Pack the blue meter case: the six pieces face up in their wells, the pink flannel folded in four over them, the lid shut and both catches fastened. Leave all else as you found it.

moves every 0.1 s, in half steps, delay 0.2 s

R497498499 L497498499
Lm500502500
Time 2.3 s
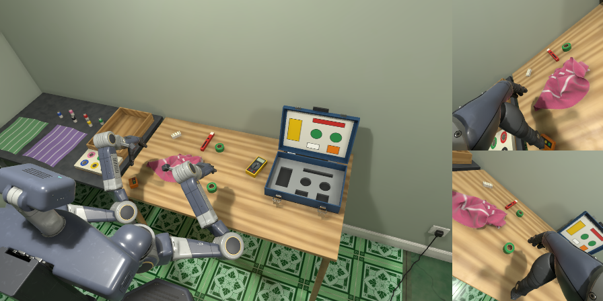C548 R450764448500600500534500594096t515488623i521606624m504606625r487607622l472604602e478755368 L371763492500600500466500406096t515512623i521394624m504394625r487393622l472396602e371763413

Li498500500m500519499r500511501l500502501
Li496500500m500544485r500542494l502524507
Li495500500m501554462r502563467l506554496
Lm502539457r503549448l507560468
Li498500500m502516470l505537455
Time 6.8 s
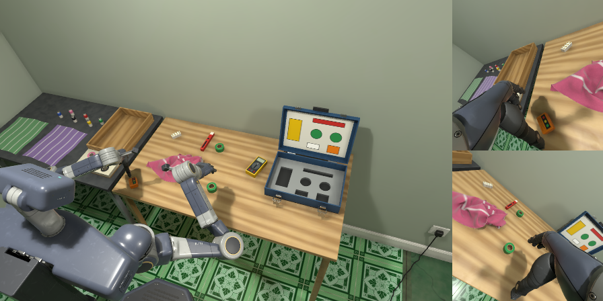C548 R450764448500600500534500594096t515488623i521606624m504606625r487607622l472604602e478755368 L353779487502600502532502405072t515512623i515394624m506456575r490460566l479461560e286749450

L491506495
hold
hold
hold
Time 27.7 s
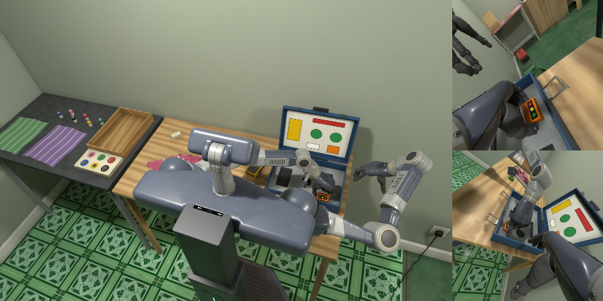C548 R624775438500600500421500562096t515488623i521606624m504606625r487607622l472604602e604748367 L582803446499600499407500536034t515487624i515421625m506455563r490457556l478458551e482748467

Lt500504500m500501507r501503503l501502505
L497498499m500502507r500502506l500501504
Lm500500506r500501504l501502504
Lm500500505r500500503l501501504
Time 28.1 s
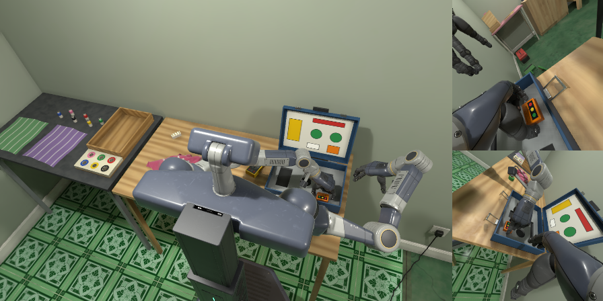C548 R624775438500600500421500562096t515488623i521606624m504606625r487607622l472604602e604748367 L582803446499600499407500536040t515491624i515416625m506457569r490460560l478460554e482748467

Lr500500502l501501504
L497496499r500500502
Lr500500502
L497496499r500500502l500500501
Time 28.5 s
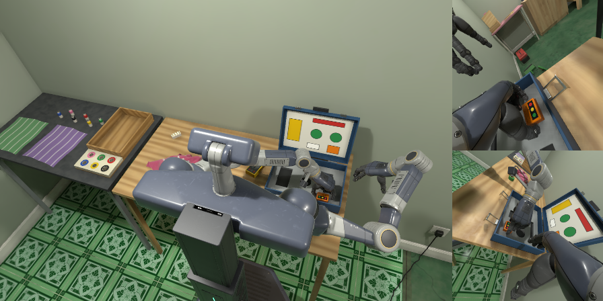C548 R624775438500600500421500562096t515488623i521606624m504606625r487607622l472604602e604748367 L582803446499600499407499536040t515492624i515416625m506457574r490460563l479461559e482748467

L497490499r500500502
L497480499
L497474499
L497472499
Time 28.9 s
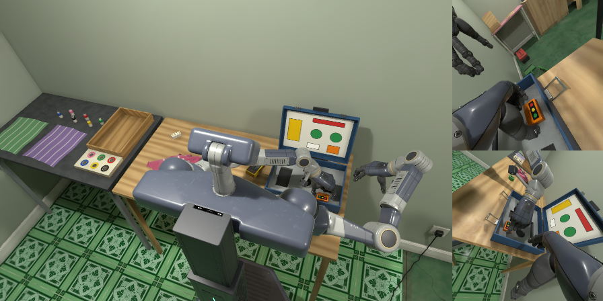C548 R624775438500600500421500562096t515488623i521606624m504606625r487607622l472604602e604748367 L583801446499600499407500536040t515492624i515416625m506457574r490460566l479461560e482747468

L497478499
L497488499
hold
hold
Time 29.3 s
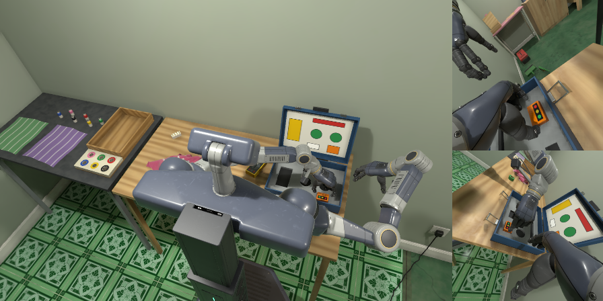C548 R624775438500600500421500562096t515488623i521606624m504606625r487607622l472604602e604748367 L583797446499600499407499536040t515492624i515416625m506457574r490460566l479461560e482745468

L497474497t500504500i500495500
L492452501t500508500i500491500e498474512
L467446520502496499500e473474530
L438452540504492500500e444482544
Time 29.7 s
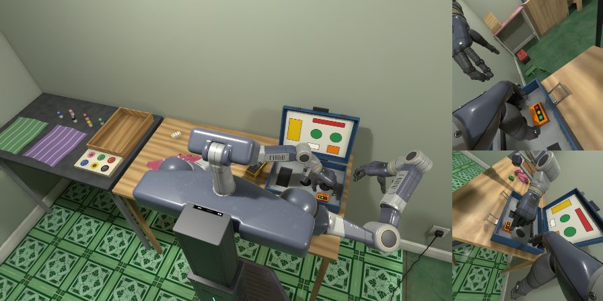C548 R625775438500600500421500562096t515488623i521606624m504606625r487607622l472604602e604748367 L582792446499600499407500536047t515495624i515411625m506457574r490460566l479461560e482743470

L415472556504490500500e421496549
L403490563504488500500e408504546
L397500565505488502500e404506539
L397500565507488501500e400508530
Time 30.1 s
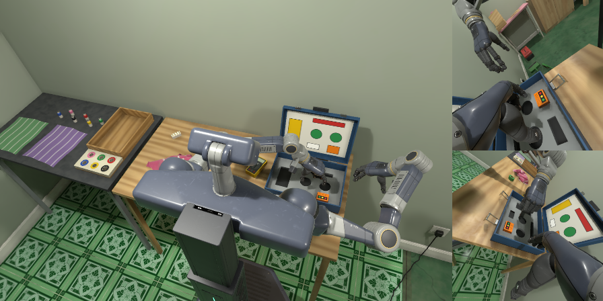C548 R624775438500600500421500562096t515488623i521606624m504606625r487607622l472604602e604748367 L565785458500600503404499528053t515499624i515407625m506457574r490460566l479461560e465741480

L399500565507488501500e401506521
L400500566507488501500e404502513
L398500567505488502500e401504506
L398500567505488502500e402506497
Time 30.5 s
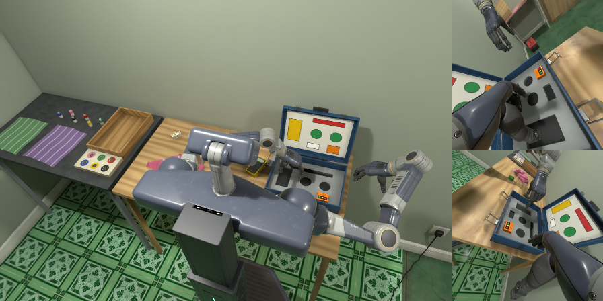C548 R624775438500600500421500562096t515488623i521606624m504606625r487607622l472604602e604748367 L543785473499600508402497519053t515500624i515407625m506457574r490460566l479461560e442742485

L399500565507488501500e405506489
L399500565507488501500e409504483
L400498566505488502500e411502478
L400498566505488502500e415502472
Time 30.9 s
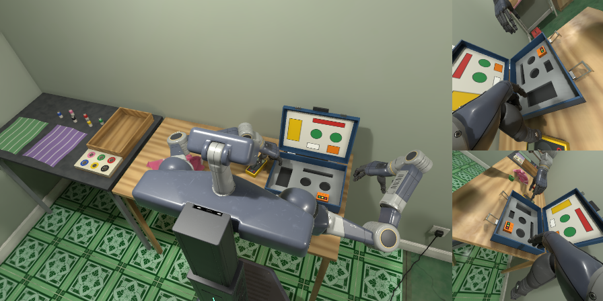C548 R624775438500600500421500562096t515488623i521606624m504606625r487607622l472604602e604748367 L521786488498599513401496509053t515500624i515407625m506457574r490460566l479461560e420744483

L400500566507488501500e422504467
L400500566507488501500e427504463
L400498566507486501500e435502462
L400500566507486501500e441500461
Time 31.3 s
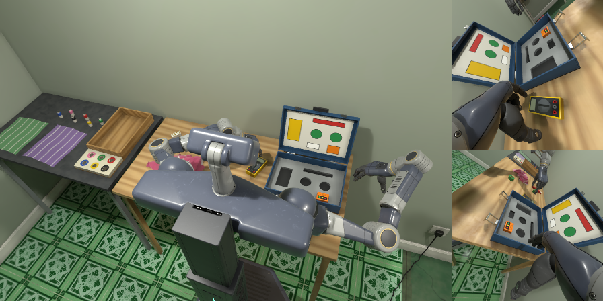C548 R624775438500600500421500562096t515488623i521606624m504606625r487607622l472604602e604748367 L499785503495598517400495500053t515500624i515407625m506457574r490460566l479461560e402745475

L401500566506488500500e447502461
L400500566506488500500e455502462
L400500566507488501500e463500467
L401498566507488501500e471502471
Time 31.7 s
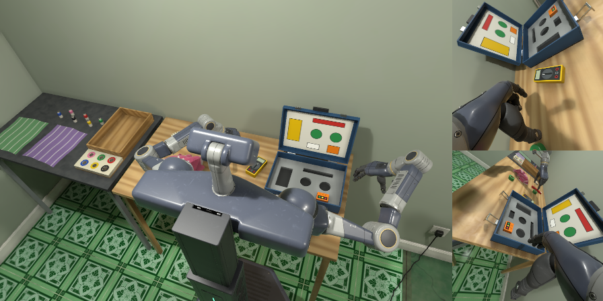C548 R624775438500600500421500562096t515488623i521606624m504606625r487607622l472604602e604748367 L477786518494597521401496490053t515500624i515407625m506457574r490460566l479461560e389745466

L401498566507488501500e477502475
L401500566507486501500e481498480
L400500566507486501500e486496486
L400498566506488500500e490496491
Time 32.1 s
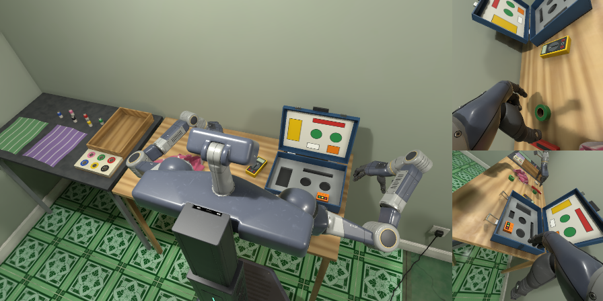C548 R624775438500600500421500562096t515488623i521606624m504606625r487607622l472604602e604748367 L455786533491596526402496480053t515500624i515407625m506457574r490460566l479461560e384746460

L400498566506488500500e497498497
L401500566507486501500e501496502
L403500563507488501500e504492509
L401498564507488501500e509490516
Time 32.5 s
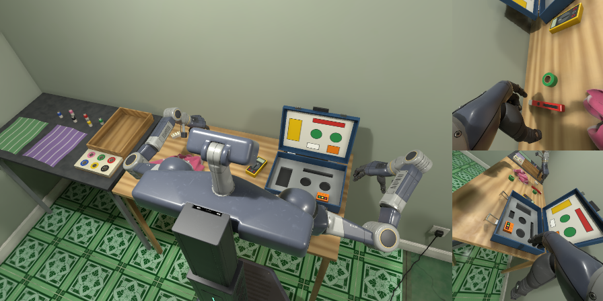C548 R624775438500600500421500562096t515488623i521606624m504606625r487607622l472604602e604748367 L433786548488595529405497470053t515500624i515407625m506457574r490460566l479461560e382745459

L401498566507486501500e515488522
L403500565507486501500e520482529
L410506560507488501500
L421512551507488501500
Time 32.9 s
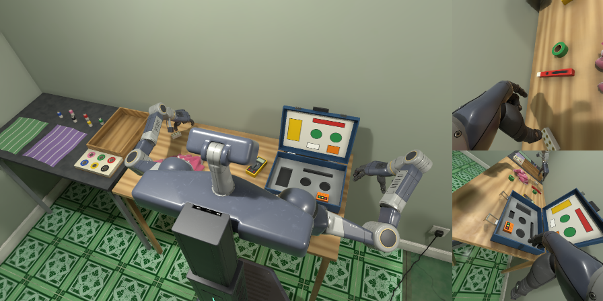C548 R624775438500600500421500562096t515488623i521606624m504606625r487607622l472604602e604748367 L411786563485594532408498461053t515500624i515407625m506457574r490460566l479461560e385742463

R499498498 L449532534507490501500
L474548517507492501500
L491550504505494502500
L497542499503494501500
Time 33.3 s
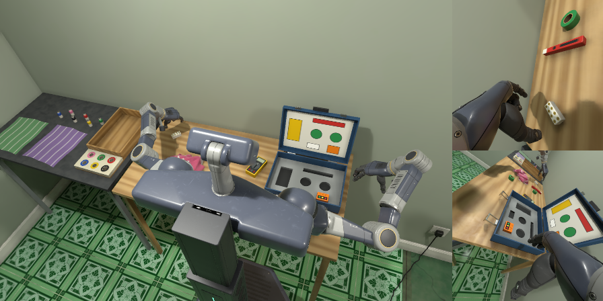C548 R624775438500600500421500562096t515488623i521606624m504606625r487607622l472604602e605748367 L399793571482592535411500454053t515500624i515407625m506457574r490460566l479461560e391743468

L499524498
hold
hold
hold
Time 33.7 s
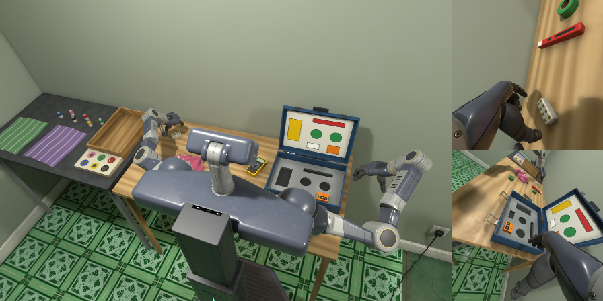C548 R624775438500600500421500562096t515488623i521606624m504606625r487607622l472604602e605748367 L398798571481592535412500452053t515500624i515407625m506457574r490460566l479461560e391746468

hold
hold
L503500497
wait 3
L497514488t500494500i500505500
L496530480502498499500
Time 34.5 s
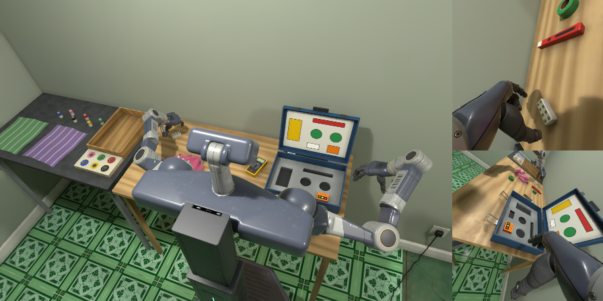C548 R624775438500600500421500562096t515488623i521606624m504606625r487607622l472604602e605748367 L399799571481592535412500452053t515500624i515407625m506457574r490460566l479461560e391746467

L496538484t500498500i500502500
L499534492t500493500i500506500r500500499l500500499e504512500
L501520497t500499500i500501500r500499500l500499500
Lt500495500i500505500
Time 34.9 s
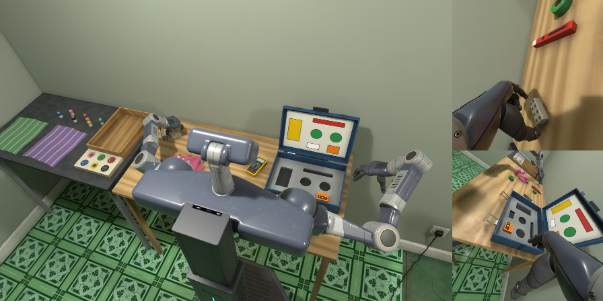C548 R624774438500600500421500562096t515488623i521606624m504606625r487607622l472604602e605748367 L398805569481591536413500451046t515495624i515411625m506457574r490460566l479461560e391750464

L499500498t500502500i500498500r500500501l500500501
hold
Lt500497500i500504500
L501498497t500488500i500512500
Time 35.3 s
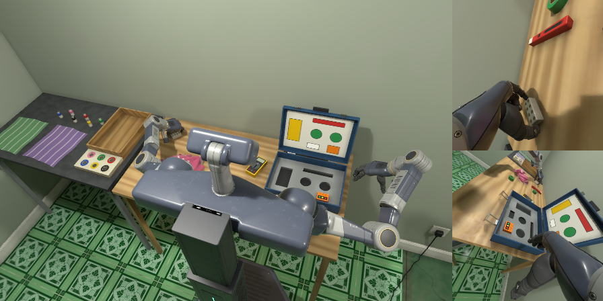C548 R624775438500600500421500562096t515488623i521606624m504606625r487607622l472604602e605748367 L398807569480591536413500451042t515492624i515414625m506457574r490460566l478461560e391751465

hold
Lt500497500i500503500r500500499l501500499
Lt501492499i501509499m500500498r500500497l501500497
Lt502485498i502516498m500500497
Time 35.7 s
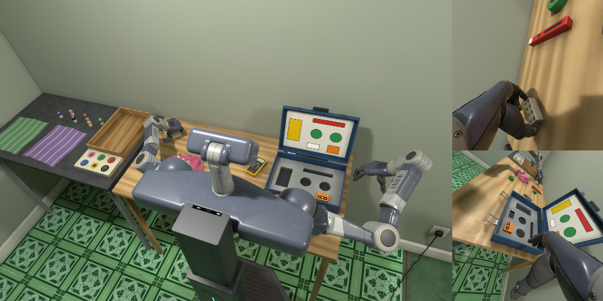C548 R624775438500600500421500562096t515488623i521606624m504606625r487607622l472604602e605748367 L398807569481591536413500451034t515487625i515419626m506457574r490460566l479461560e391751465

Lt501484498m500500497r500500497l501500497
Lt501482497i502518497m500500497r500500497l501500497
Lt501482497i501518497m500500497r500500497
Lm500500497r500500497l500500498
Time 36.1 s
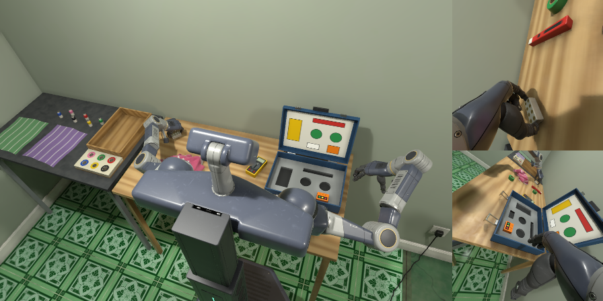C548 R624775438500600500421500562096t515488623i521606624m504606625r487607622l472604602e605748367 L398807569481591536413500451032t515486624i516420625m506457570r490460562l479461556e391751465

Lm500500497r500500497l500500498
L499494498
L499472498m500500497r500499498l500499498
L501446497
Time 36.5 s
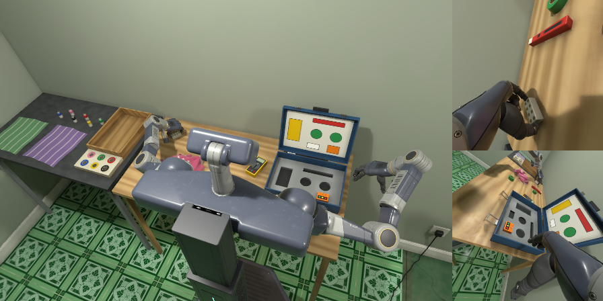C548 R624775438500600500421500562096t515488623i521606624m504606625r487607622l472604602e605748367 L398807569481591536413500451032t515486624i515420625m506457566r491460559l479461553e391751465

L504416494
L513400488500502500500m500499498r499499499l500499499e471458492
L540416466500508500500
L574444444500512500500
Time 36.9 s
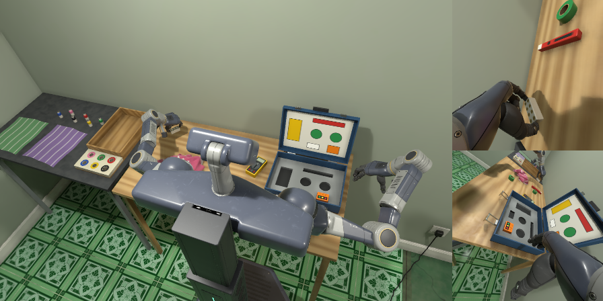C548 R624775438500600500421500562096t515488623i521606624m504606625r487607622l472604602e605748367 L399791568481591536412500452032t515486624i515420625m506456564r490459557l479460552e386744463

L593472430498514501500t500482497m500499500r500499499l500499499e474508463
L599492425498516501500e481512469
L602500426499516498500e487514473
L602500426499516498500e493514481
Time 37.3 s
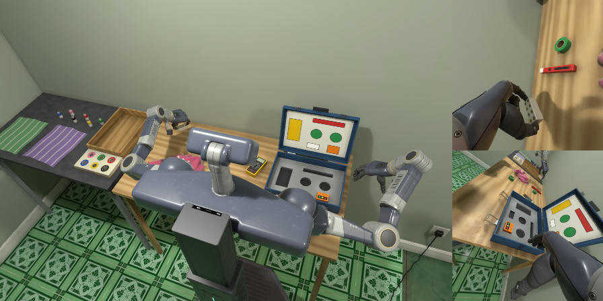C548 R624774438500600500421500562096t515488623i521606624m504606625r487607622l472604602e605748367 L418783554483591537408499461033t515486624i515420625m506455563r490458556l478458551e379745455

L601500425499516498500e497512488
L601500425499516498500e502512495
L601498425500516500500e506506504
L602498426498518501500e509504511
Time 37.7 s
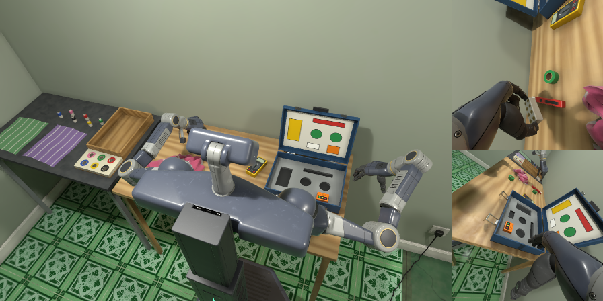C548 R624774438500600500421500562096t515488623i521606624m504606625r487607622l472604602e605748368 L441783538489591539404500472033t514486624i515420625m506455563r490458556l478458551e378748451

L600498427497518499500e514504518
L599500425499516498500e518504523
L599500425500516500500e525504531
L599498425500516500500e533504539
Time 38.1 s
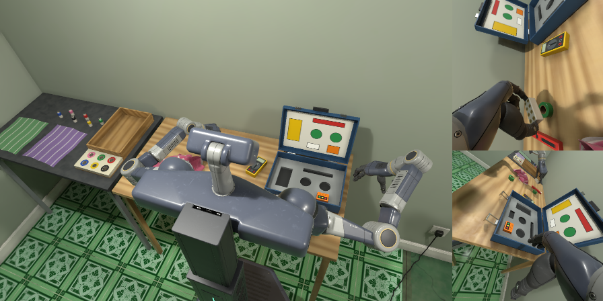C548 R624775438500600500421500562096t515488623i521606624m504606625r487607622l472604602e605748368 L464783522494592540401500485033t514486624i515420625m506455563r490458556l478458551e380749454

L602498426499516498500e540504544
L602500426499516498500e550504549
L600498427499516498500
L599498425500516500500
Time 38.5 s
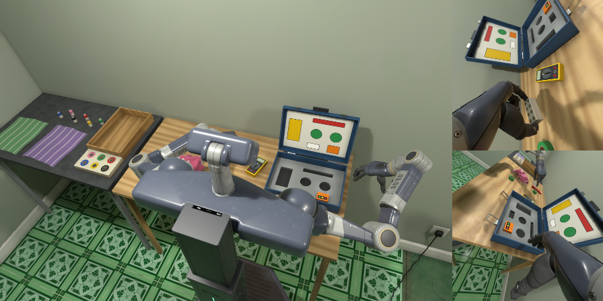C548 R624775438500600500421500562096t515488623i521606624m504606625r487607622l472604602e605748368 L487783506499592540400500497033t514486624i515420625m506455563r490458556l478458551e389749464

L599500425500516500500
L599498425499516498500e585502550
L597498426499516498500e592496547
L597498426500516500500
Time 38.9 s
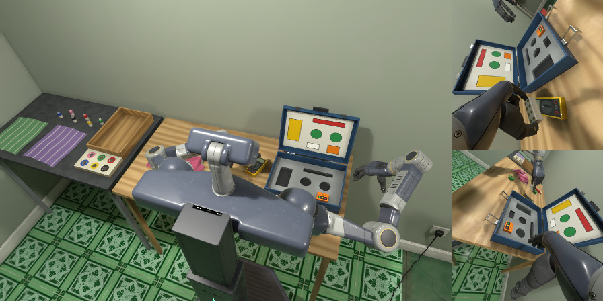C548 R624775438500600500421500562096t515488623i521606624m504606625r487607622l472604602e604748368 L510783490503592539400500509033t514486624i515420625m506455563r490458556l478458551e406751475

L598498428500516500500
L600498427499516498500
L599498425499516498500e611492513
L597500426501516497500e609490503
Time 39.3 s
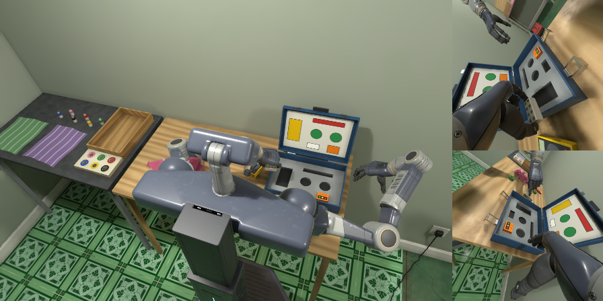C548 R624775438500600500421500562096t515488623i521606624m504606625r487607622l472604602e605748368 L532783474508592538402500521033t514486624i515420625m506455563r490458556l478458551e430750482

L593502430501516497500e605490494
L584506436499516498500
L562520451499512498500
L539538469
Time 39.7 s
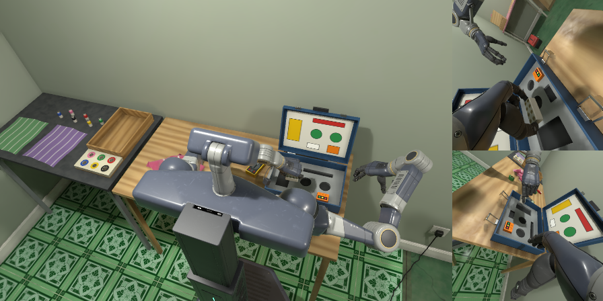C548 R625775438500600500421500562096t515488623i521606624m504606625r487607622l472604602e605748367 L554784458512592537405500532033t514486624i515420625m506455563r490458556l478458551e454748482

L518550486
L504554494499502498500
L499548498
L497540499e497514493
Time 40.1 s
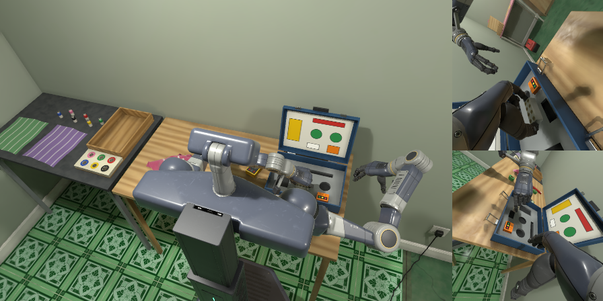C548 R624775438500600500421500562096t515488623i521606624m504606625r487607622l472604602e605748367 L560794454514592536406500535033t514486624i515420625m506455563r490458556l478458551e458753478

L497524499
hold
hold
hold
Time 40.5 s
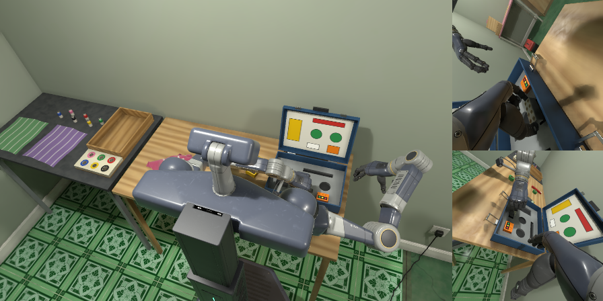C548 R624775438500600500421500562096t515488623i521606624m504606625r487607622l472604602e604748367 L560800454514592536406500535033t514486624i515420625m506455563r490458556l478458551e457755477

hold
hold
L496498501
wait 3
L499498496503500501500
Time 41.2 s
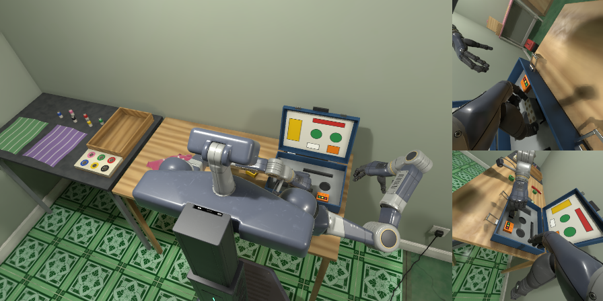C548 R624775438500600500421500562096t515488623i521606624m504606625r487607622l472604602e604748367 L560800454514592536406500535033t514486624i515420625m506455563r490458556l478458551e457755477

L498500494503498501500
L498504494
L499508496
L497510499
L497510499
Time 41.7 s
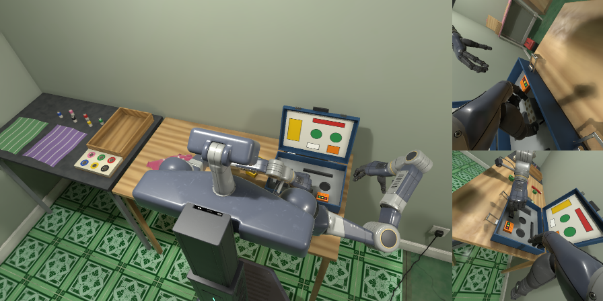C548 R624775438500600500421500562096t515488623i521606624m504606625r487607622l472604602e604748367 L560801454513592537406500535033t514486624i515420625m506455563r490458556l478458551e458756477

L498510501
L497510499
L497508497t503482497r500499500
hold
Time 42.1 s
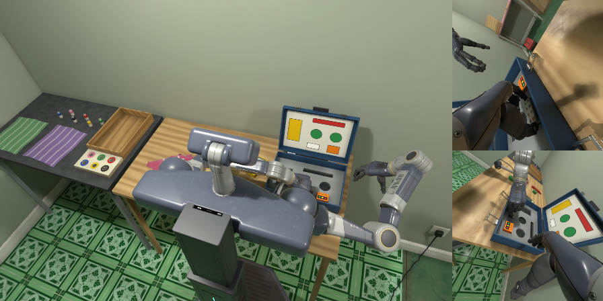C548 R624775438500600500421500562096t515488623i521606624m504606625r487607622l472604602e604748367 L560803454514592537406500534033t514486624i515420625m506455563r490458556l478458551e458757476

L497500499
hold
hold
Lt501491499i501509499
Lt499500500i500501500
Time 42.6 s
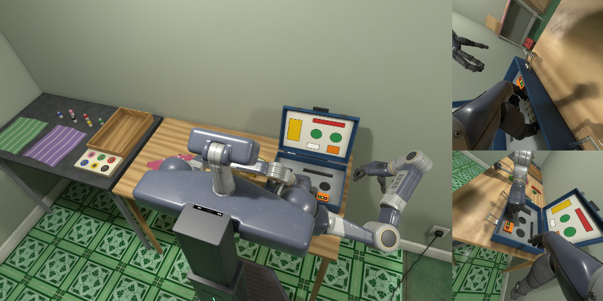C548 R624775438500600500421500562096t515488623i521606624m504606625r487607622l472604602e604748367 L560804454513592537406500535033t514486624i515420625m506455563r490457556l478458551e458757476

Lt500501500i500499500
Lt500502500i500497500
Lt500503500i500496500
Lt500506500i500494500m500501503r500501502l500501501
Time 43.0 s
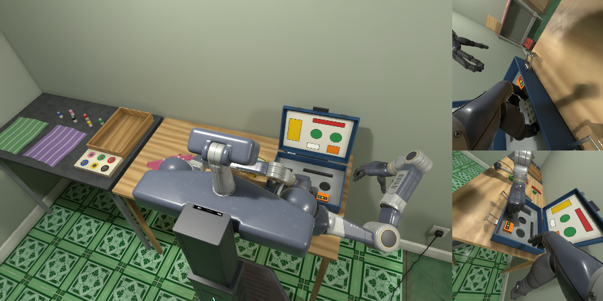C548 R624775438500600500421500562096t515488623i521606624m504606625r487607622l472604602e605748367 L560804454513592537406500535036t514488624i515419625m506455563r490457556l478458551e458757476

Lt501505500i500496500m500501507r500502504l501503503
Lm500502507r500501503l500501504
Lm500500506r500501506l500501503
Lm500500504l500501505
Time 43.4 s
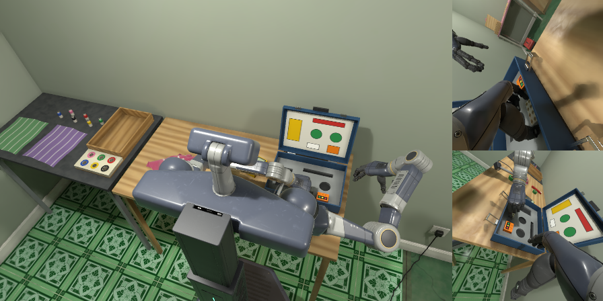C548 R624775438500600500421500562096t515488623i521606624m504606625r487607622l472604602e604748367 L560804454513592537406500535044t514493624i515413625m506456568r490459559l479460553e458757476

L497498499m500500503r500501504
L497496499m500500502l501500504
Lr500500502
L497496499
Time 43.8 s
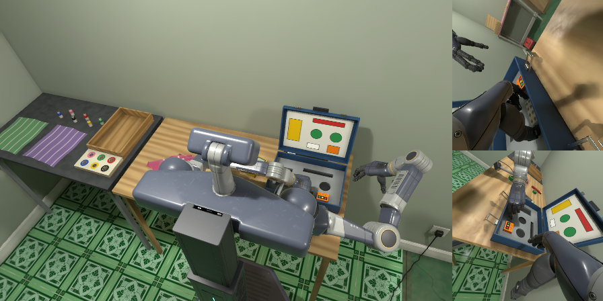C548 R624775438500600500421500562096t515488623i521606624m504606625r487607622l472604602e604748367 L560804454513592537406500535044t515494624i515413625m506457573r490460564l478461558e458757476

L497490499
L497480499
L497474499
L499472498
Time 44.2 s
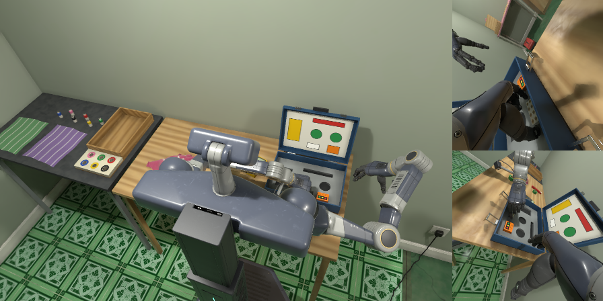C548 R624775438500600500421500562096t515488623i521606624m504606625r487607622l472604602e604748367 L560802454513592537406499535044t515494624i515413625m506456574r490460566l479461560e458756476

L499478498
L497490499
hold
hold
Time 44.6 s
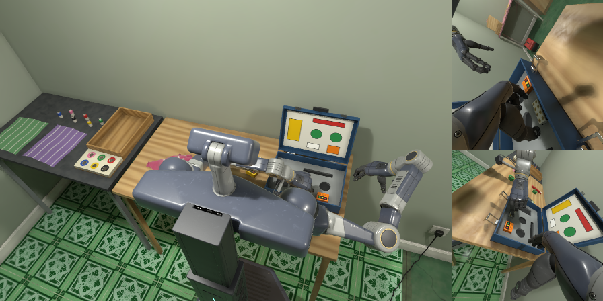C548 R624775438500600500421500562096t515488623i521606624m504606625r487607622l472604602e604748367 L560798454513592537406500535044t515494624i515413625m506456574r490460566l479461560e458755477

hold
L497474499t500503500i500497500
L493450503500498500500e504474511
L472444522497490499500e481474518
L449450544495482498500e452488519
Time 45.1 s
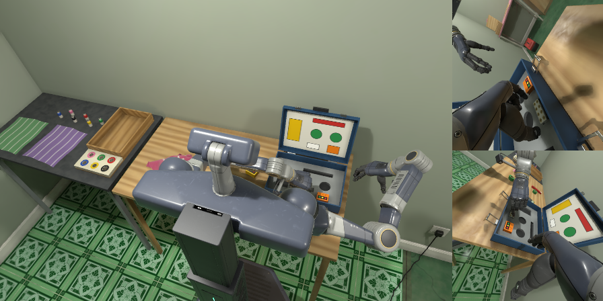C548 R624775438500600500421500562096t515488623i521606624m504606625r487607622l472604602e604748367 L560794454513592537406500534046t515495624i515411625m506456574r490460566l479461560e459752478

L429468563492476497500e426504515
L414488576490472497500e409512509
L409498580488470498500e403516500
L411500579488468498500e406516493
